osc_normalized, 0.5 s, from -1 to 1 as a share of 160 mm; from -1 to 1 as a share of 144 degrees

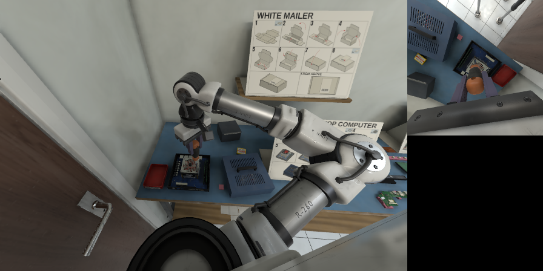R 559 -83 245, 0 -1 -100, -47 88 -1, 31. Base. Head -16 45. Camera 247 -23 622, 68 -20 -71, -28 -96 0

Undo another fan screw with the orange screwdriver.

[0.010, -0.001, 0.092, 0.000, 0.000, -0.121, 0.61, 0.000, 0.000, 0.000, 0.000, 0.000]
